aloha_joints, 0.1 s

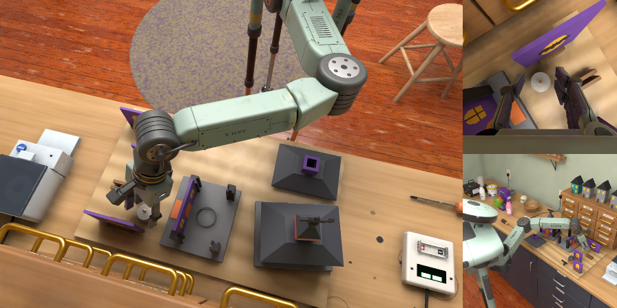R joints -46 98 84 88 94 74 -28, 886 -13 44, 41 -11 -91, -27 -96 0, 56. Torso joints 613. Base. Camera 920 242 713, -35 -21 -91, -51 86 -1
[-0.800, 1.707, 1.469, 1.531, 1.640, 1.290, -0.484, 0.47, 0.613, 0.000, 0.000, 0.000]

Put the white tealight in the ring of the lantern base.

[-0.800, 1.704, 1.473, 1.535, 1.644, 1.286, -0.487, 0.47, 0.613, 0.000, 0.000, 0.000]
